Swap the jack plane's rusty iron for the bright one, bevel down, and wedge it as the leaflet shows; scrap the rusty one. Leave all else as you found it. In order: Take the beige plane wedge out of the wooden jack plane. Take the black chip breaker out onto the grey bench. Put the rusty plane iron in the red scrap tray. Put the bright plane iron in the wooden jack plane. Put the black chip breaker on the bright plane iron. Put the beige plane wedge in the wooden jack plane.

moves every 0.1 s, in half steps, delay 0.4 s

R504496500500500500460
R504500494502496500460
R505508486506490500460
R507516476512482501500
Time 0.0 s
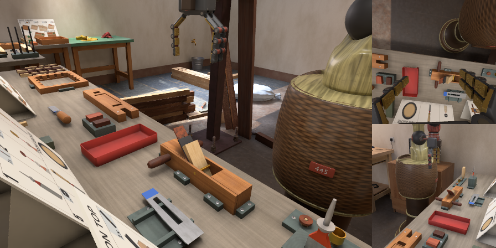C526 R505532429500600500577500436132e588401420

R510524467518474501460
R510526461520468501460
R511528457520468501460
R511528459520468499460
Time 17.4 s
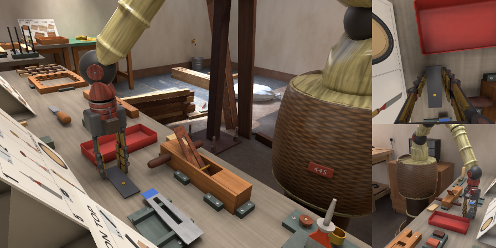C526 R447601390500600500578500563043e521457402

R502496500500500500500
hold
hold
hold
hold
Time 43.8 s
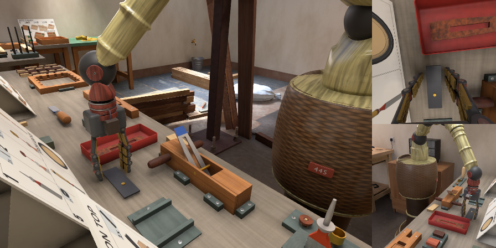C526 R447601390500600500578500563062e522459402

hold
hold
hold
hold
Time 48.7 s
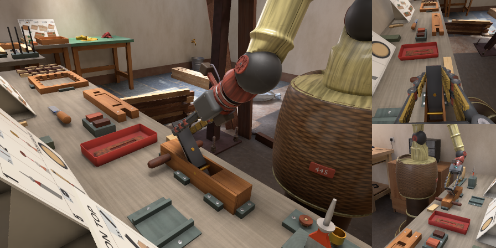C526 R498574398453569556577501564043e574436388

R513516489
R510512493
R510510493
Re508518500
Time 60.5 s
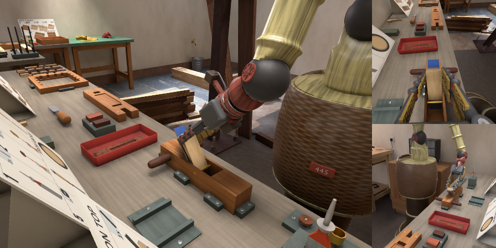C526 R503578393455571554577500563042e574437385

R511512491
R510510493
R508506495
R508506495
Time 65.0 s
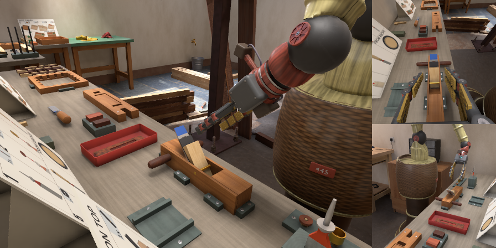C526 R515557379455572553577500564062e589422387

hold
R502496502500500502500
Re508518506
hold
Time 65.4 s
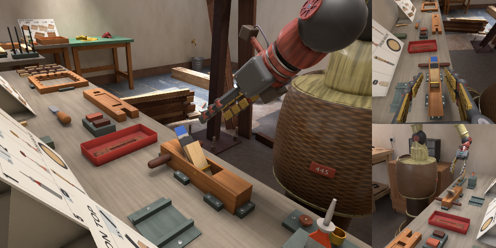C526 R516552377456572554577500564062e590420388

hold
hold
hold
hold
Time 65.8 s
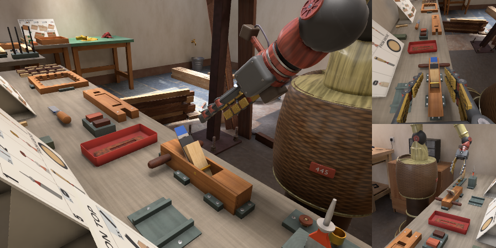C526 R516552377455571554577500564062e591421388

R500500504
hold
hold
hold
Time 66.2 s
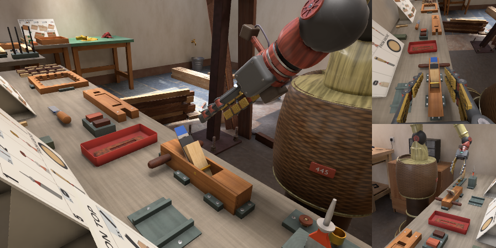C526 R516552377455571554577500564062e591421388

hold
hold
hold
hold
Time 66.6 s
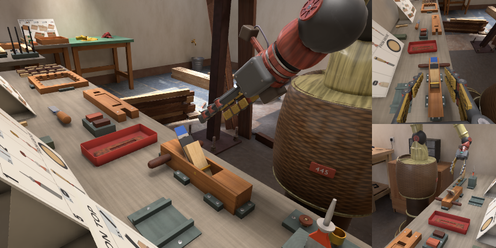C526 R515552378455571554577500564062e591421388

hold
hold
hold
hold
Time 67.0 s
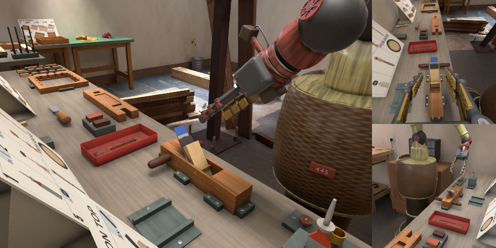C526 R515552378455571554577500564062e591421388

hold
hold
hold
hold
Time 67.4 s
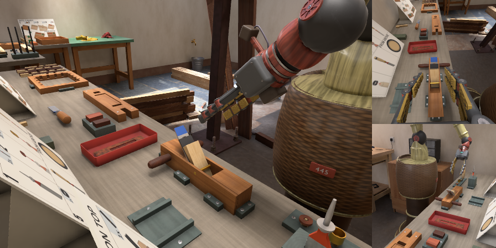C526 R515552378455571554577500564062e591421388

done
